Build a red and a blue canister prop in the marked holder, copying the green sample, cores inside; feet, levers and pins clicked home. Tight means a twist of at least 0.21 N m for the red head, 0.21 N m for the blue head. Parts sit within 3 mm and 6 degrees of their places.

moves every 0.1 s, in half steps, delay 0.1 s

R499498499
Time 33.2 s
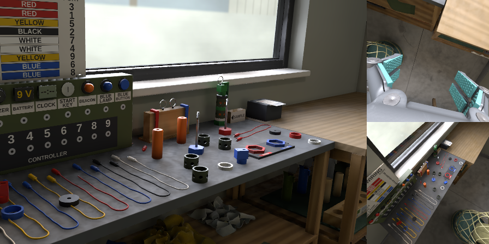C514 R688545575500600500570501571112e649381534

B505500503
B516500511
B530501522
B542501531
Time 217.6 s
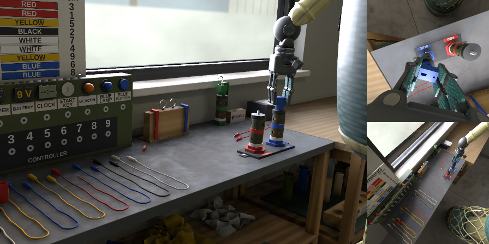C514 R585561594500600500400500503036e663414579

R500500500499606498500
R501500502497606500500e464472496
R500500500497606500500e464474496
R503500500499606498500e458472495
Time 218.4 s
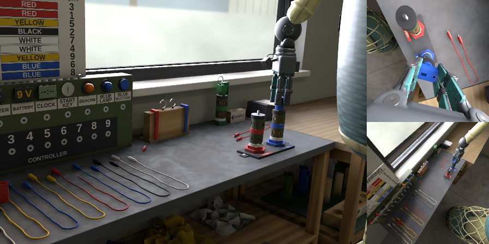C514 R586562595500600501511500599036e642399575

R502500499497614500500e424466484
R503498498499616498500e425472482
R500498497497616500500
R500498497497616500500
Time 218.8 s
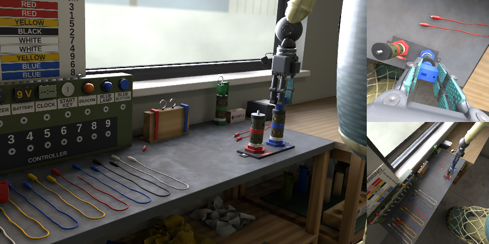C514 R586562595500600501583500556036e624392570

R500498497497616500500
R500498497498614501500
R499498498500614500500
R499498498498614501500
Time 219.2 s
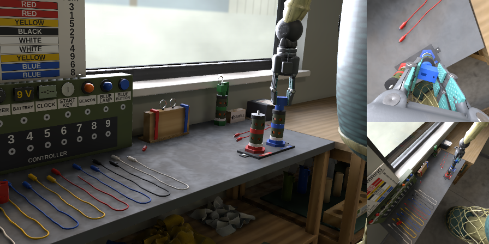C514 R586562594500600500596500472036e608389566

R499498498498604501500e466496489
R499498498500586500500
R498498501500548500500
hold
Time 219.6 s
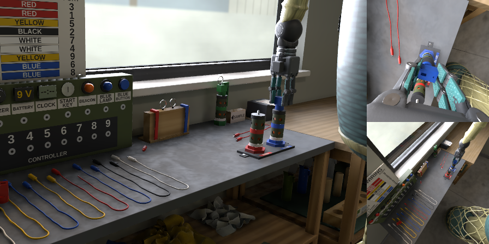C514 R586562593500600500562500422036e601388563

hold
R500500500500500500500
hold
hold
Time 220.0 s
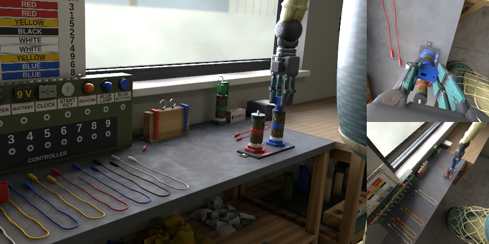C514 R586562593500600500561500421036e601388563

hold
R500500500500500500500
hold
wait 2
R500500500500498500525
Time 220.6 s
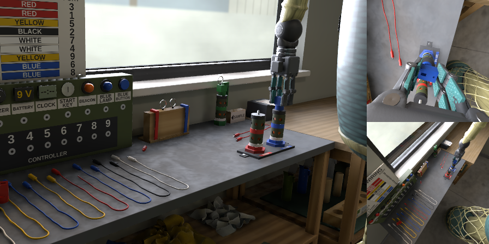C514 R586562593500600500561500421036e601388563

hold
hold
hold
R500498497500496500500
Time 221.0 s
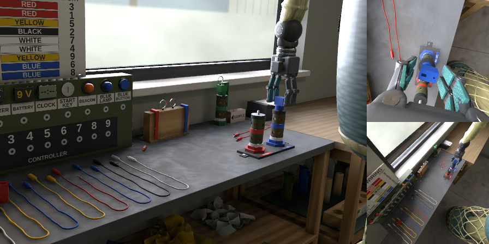C514 R586562593500600500561500421061e601389563

R499498498500466500500
R501498502500428500500
R500498503500400500500
R500498503500388500500
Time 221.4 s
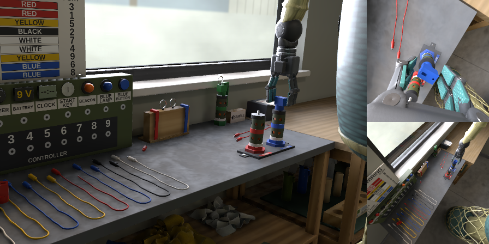C514 R586562594500600500591500458061e606389565

R497500500500386500500e558508518
R497500500500384500500
R497498500500384500500
R499500498500386500500
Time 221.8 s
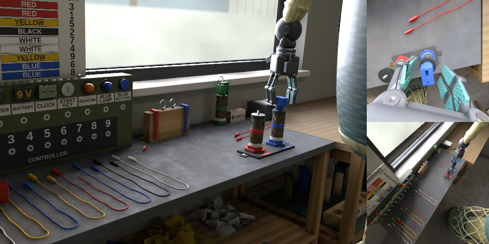C514 R586562594500600500590500544061e620391569

R499500498500386500500e579524520
R498500497501384502500
R499498498501384502500e589534519
R500500497500384500500
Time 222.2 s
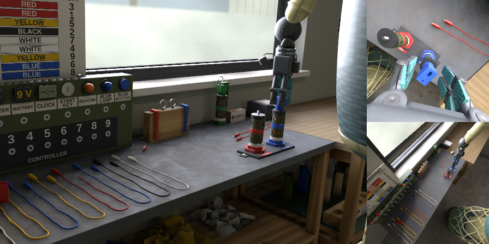C514 R586562594500600500523500597061e638397574

R499500498502386499500e578540515
R499500498501388502500
R499500498500392500500
R499498498500394500500e547534509
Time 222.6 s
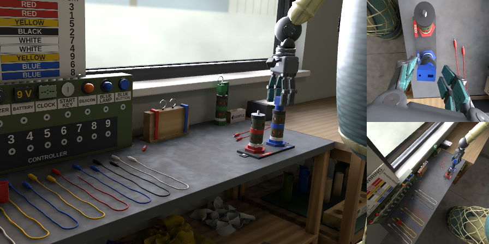C514 R586562594500600500442500581061e653406577

R499498498500394500500e546534507
R500500497501394502500e542532505
R500500497501396502500e536528504
R499500498500396500500e529526505
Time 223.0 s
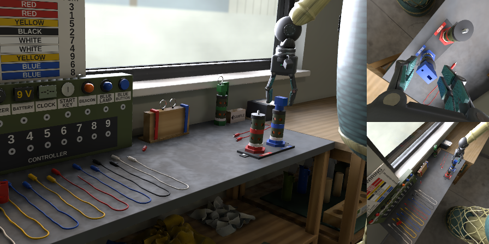C514 R586562594500600500401500515061e663413578

R499500498502398499500e527524505
R499500498501402502500
R499498498501410502500e523518500
R500498497500446500500
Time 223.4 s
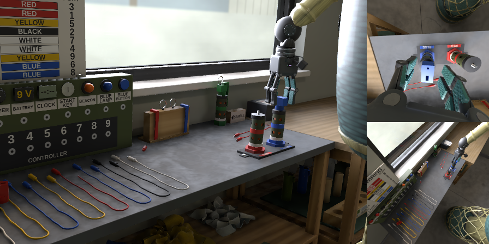C514 R586562594500600500420500440061e668417579

R500500497
R499500498500498500500
hold
R500498500500500500460
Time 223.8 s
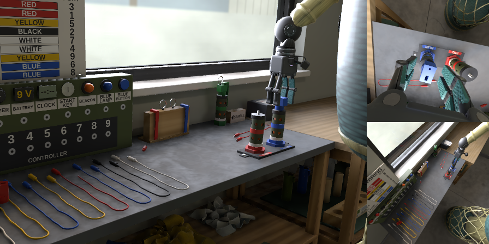C514 R586562594500600500422500438061e669418579

R500498500500500500460
R499498498500500500460
R499500498500500500460
hold
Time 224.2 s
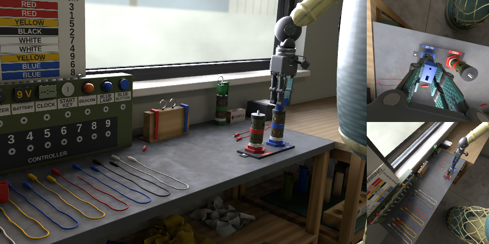C514 R586562594500600500422500438024e669418579

hold
R499500498500506500500
R499500498500538500500e490494500
R499500498500570500500e484486500
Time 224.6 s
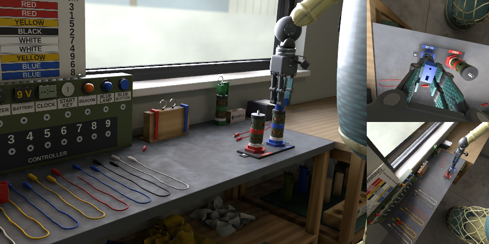C514 R586562594500600500415500447024e668417579

R499500498500590500500e479482499
R499500498500598500500e475480497
R499500498499602498500e470478498
R499500498499604498500e468476497
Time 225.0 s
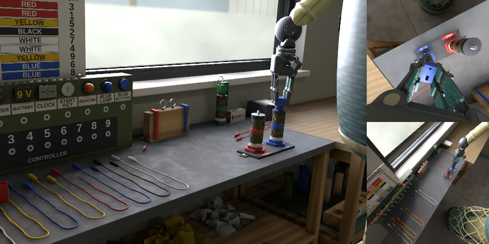C514 R586562594500600500401500516023e663413578

R499500498499604498500e465474497
R499500498499604498500
R499500498499606498500e455470495
R499500498497608500500
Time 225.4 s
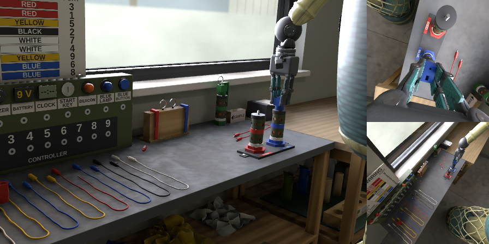C514 R586562594500600501442499582023e653406577

R502500499497608500500e448468492
R500500497497606500500e441468490
R500498497499606498500e437468488
R500498497499606498500
